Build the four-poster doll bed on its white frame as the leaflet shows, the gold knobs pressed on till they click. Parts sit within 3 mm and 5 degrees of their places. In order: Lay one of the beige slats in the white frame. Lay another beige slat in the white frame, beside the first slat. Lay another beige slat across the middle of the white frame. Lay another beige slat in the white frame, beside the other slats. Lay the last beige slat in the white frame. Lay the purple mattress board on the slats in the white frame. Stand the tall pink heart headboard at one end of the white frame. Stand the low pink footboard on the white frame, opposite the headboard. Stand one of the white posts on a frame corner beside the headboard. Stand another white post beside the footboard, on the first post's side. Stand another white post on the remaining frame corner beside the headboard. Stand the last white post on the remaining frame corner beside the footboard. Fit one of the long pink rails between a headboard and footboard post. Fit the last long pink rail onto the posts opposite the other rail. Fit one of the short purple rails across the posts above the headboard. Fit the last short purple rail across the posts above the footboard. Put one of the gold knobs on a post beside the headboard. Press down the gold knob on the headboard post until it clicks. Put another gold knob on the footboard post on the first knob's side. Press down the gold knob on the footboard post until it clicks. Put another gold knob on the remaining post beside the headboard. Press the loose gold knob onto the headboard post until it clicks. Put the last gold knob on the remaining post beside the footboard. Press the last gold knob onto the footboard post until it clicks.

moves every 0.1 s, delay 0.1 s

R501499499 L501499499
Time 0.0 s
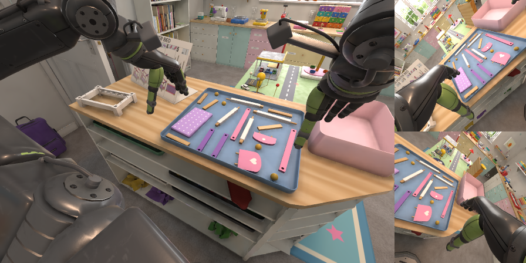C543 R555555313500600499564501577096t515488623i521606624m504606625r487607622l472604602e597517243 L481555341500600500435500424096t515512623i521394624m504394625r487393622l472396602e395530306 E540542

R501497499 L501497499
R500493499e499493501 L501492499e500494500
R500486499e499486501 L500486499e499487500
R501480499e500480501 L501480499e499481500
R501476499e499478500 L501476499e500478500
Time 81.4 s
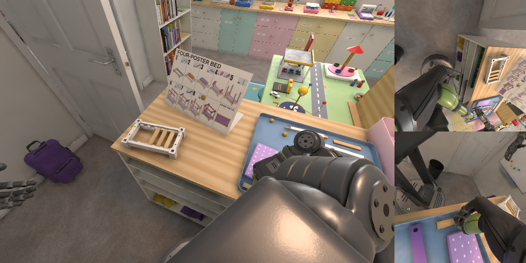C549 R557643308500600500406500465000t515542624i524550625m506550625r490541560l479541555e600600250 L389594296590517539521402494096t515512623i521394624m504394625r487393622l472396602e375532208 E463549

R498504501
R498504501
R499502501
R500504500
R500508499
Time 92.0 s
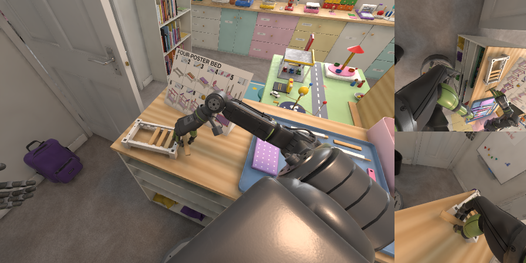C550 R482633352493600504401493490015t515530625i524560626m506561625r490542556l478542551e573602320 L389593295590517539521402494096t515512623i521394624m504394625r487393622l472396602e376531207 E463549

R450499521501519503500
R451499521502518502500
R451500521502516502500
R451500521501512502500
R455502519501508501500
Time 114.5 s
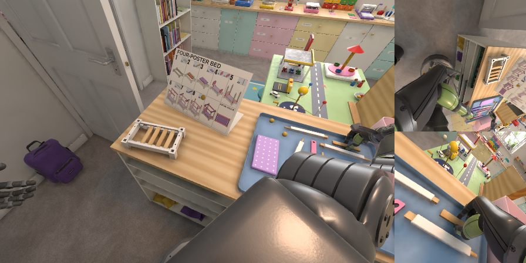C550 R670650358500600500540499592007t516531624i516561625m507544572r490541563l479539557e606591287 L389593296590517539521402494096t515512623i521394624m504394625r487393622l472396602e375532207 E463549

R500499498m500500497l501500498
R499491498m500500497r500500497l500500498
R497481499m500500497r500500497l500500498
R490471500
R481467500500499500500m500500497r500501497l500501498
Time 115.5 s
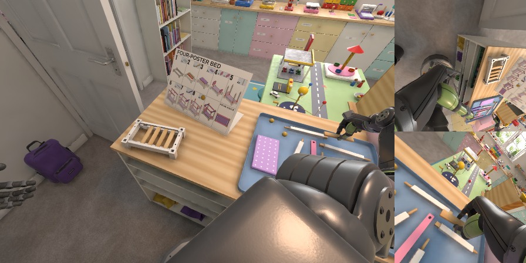C549 R648633359502600501534499594007t516531624i516561625m507544564r490542557l479541552e606595271 L389594296590517539521402494096t515512623i521394624m504394625r487393622l472396602e375532207 E463549

R446499503501489501500
R446499502501488501500
R446500502501487501500
R447499503501486501500
R447499503501486501500
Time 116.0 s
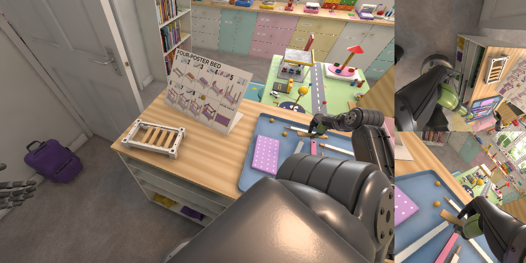C550 R619633361501600502513498599007t516531624i516561625m507545563r490542556l478541552e602601264 L389594296590517539521402494096t515512623i521394624m504394625r487393622l472396602e375532207 E463549

R447499503501486501500
R447500502501486501500
R447499502501486501500
R447499502501486501500
R447498502501486500500
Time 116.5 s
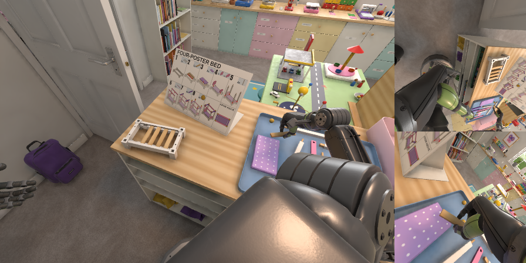C550 R589633363500600504486496599007t516531624i516561625m507545563r490542556l478541552e599604264 L389594296590517539521402494096t515512623i521394624m504394625r487393622l472396602e375532207 E463549

R448499502501486500500
R448499502501486501500
R448498503502486501500
R448499502502486501500
R448499502501486500500
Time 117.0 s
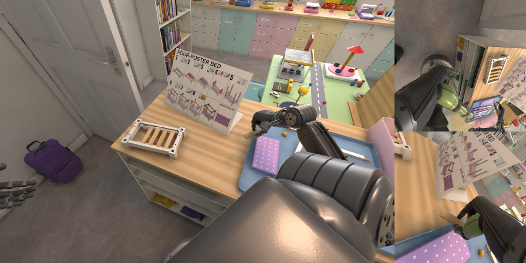C550 R557633365498600506458493591007t516531624i516561625m507545563r490542556l478541552e597606273 L389594296590517539521402494096t515512623i521394624m504394625r487393622l472396602e375532207 E463549

R448498502501487500500
R448498502501487501500
R448499502501486501500
R448499502501486501500
R448499502501486501500
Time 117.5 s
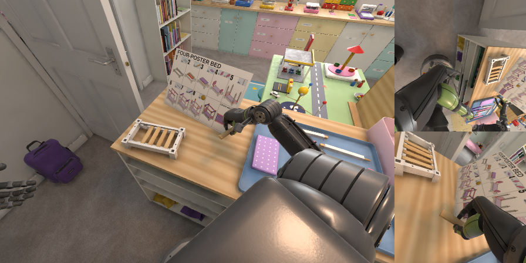C550 R531633366497600507438492578007t516531624i516561625m507545563r490542556l478541552e594607286 L389594296590517539521402494096t515512623i521394624m504394625r487393622l472396602e375532207 E463549

R449499502501486500500
R449498502502487500500
R448498502502487501500
R447499502501486501500
R448499502501486501500
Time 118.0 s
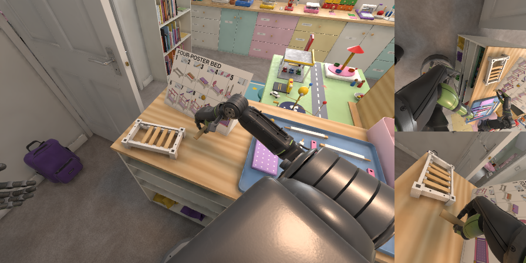C550 R499633368495600508419491557007t516531624i516561625m507545563r490542556l478541552e579608307 L389594295590517539521402494096t515512623i521394624m504394625r487393622l472396602e375532207 E463549

R448499502501486501500
R447499502501486501500
R447498502501487501500
R448498502501489501500
R448499502501491501500
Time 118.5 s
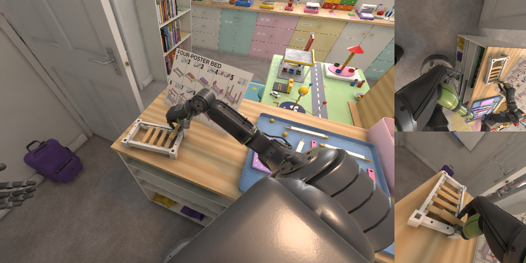C550 R473633369493599508408490537007t516531624i516561625m507545563r490542556l478541552e562609318 L389594295590517539521402494096t515512623i521394624m504394625r487393622l472396602e376531207 E463549

R448499502501492501500
R448499502501493501500
R449499502501495501500
R453501502501497501500
R460503501
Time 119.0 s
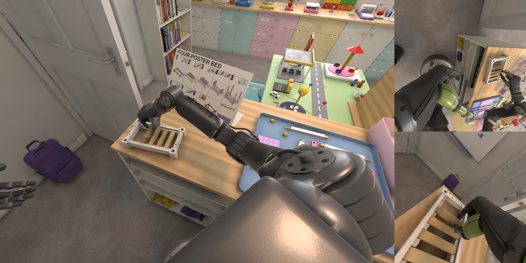C550 R445633371491599508404490525007t516531624i516561625m507545563r490542556l478541552e537607324 L389594295590517539521402494096t515512623i521394624m504394625r487393622l472396602e376531206 E463549

R472507501500499500500
R483509501
R493505500
Rt502511497i501490497m500500499r500501499l500501499
hold
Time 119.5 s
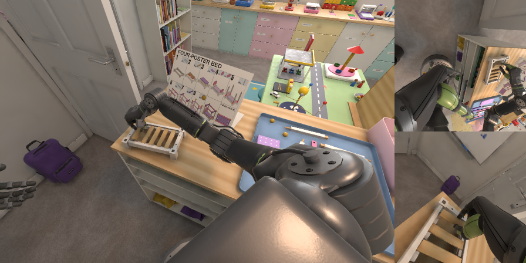C550 R433636372492599508403490523007t516531624i516561625m507545563r490542556l478541551e524604325 L389594295590517539521402494096t515512623i521394624m504394625r487393622l472396602e376531206 E463549

hold
hold
hold
R502500500
R503500500
hold
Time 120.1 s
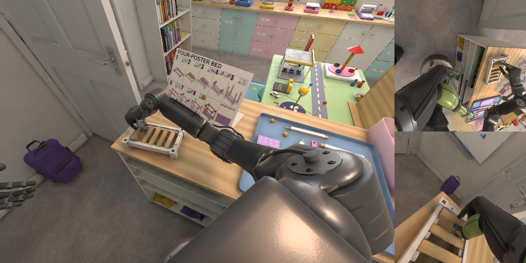C550 R434637372492599508403490524007t516531624i515561625m507545563r490543556l478542551e524605324 L389594295590517539521402494096t515512623i521394624m504394625r487393622l472396602e376531206 E463549

hold
R501498500
hold
R500500500500500499500
R499502500500498496500
R499503500500498496500
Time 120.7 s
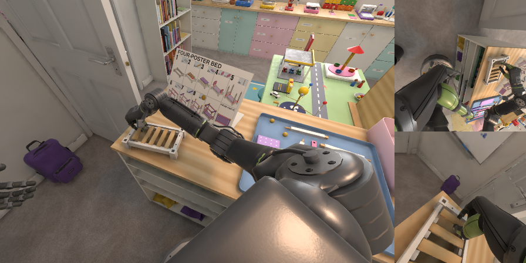C550 R434637372493599508403491523007t516531624i515561625m507545563r490543556l478542551e524605325 L389594295590517539521402494096t515512623i521394624m504394625r487393622l472396602e376531206 E463549

R500503500500499498500
R501502499
R501500497
R501500497499500501500
R501501500496500501500
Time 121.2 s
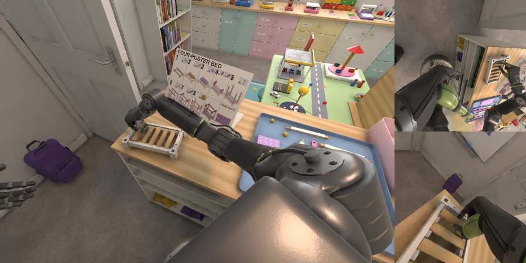C550 R433639372496600507403494522007t516531624i515561625m507545563r490543556l478542551e522604325 L389594295590517539521402494096t515512623i521394624m504394625r487393622l472396602e376531206 E463549

R502503501495500501500
R502504501
R502503500t500511497
R503501499
R503500499499500498500
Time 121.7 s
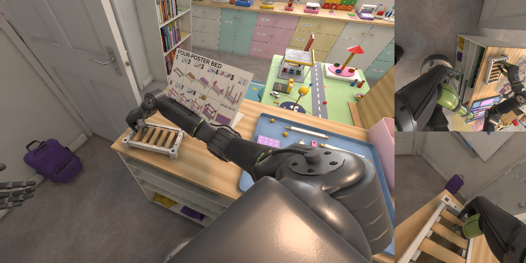C550 R433641372495600503403494522007t516531624i515561625m507545563r490543556l478542551e521603325 L389594295590517539521402494096t515512623i521394624m504394625r487393622l472396602e376531206 E463549

R501501500498500493500
R499502501498500492500
R500503501499500494500
R500502500
hold
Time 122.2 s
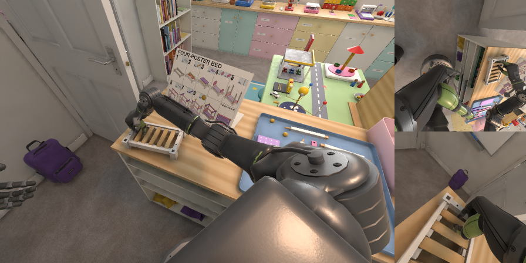C550 R433642372505600500403505522007t516531624i515561625m507545563r490543556l478542551e517600326 L389594295590517539521402494096t515512623i521394624m504394625r487393622l472396602e376531206 E463549

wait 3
Rt500505499i501495499
Rt500501500i500501500
Rt500498500i500502500
Rt500497500i499503500
hold
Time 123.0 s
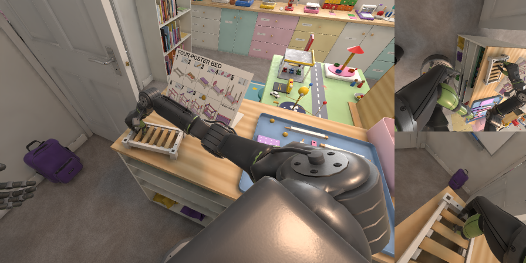C550 R433643372505600500403505522010t516529624i515563626m507545563r490543556l478542551e517600326 L389594295590517539521402494096t515512623i521394624m504394625r487393622l472396602e376531206 E463549

Ri500502500
Ri500502500
hold
R501497499i500503500
R501494499
R501490500t500501500i500503500m500500501
